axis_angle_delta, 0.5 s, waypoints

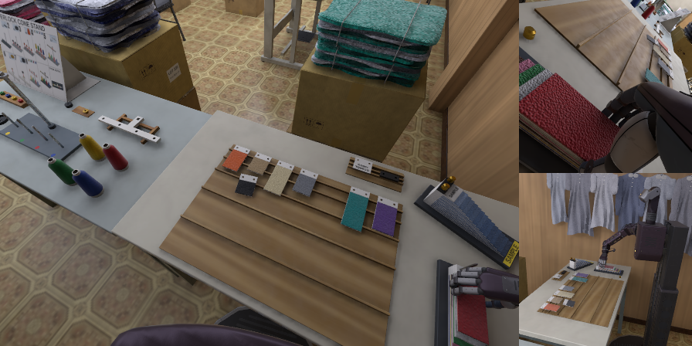R 329 -433 829, 0 -1 -100, 17 99 -1, 55, tips 12 6 105, 17 73 105, 3 74 105, -11 74 102, -24 69 91. Base. Head 15 54. Camera 120 16 1437, 56 16 -81, 26 -96 0

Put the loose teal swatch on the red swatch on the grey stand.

position: 1.0 1.4 1.6; rotation: -0.97 -0.15 -0.19 0.1; gripper: 7.8; thumb: 0.0 -1.2 0.0; index: 0.0 1.0 0.0; middle: 0.0 1.2 0.0; ring: 0.0 1.1 0.0; little: 0.1 1.3 -0.3
base: 0.0 0.0 0.0
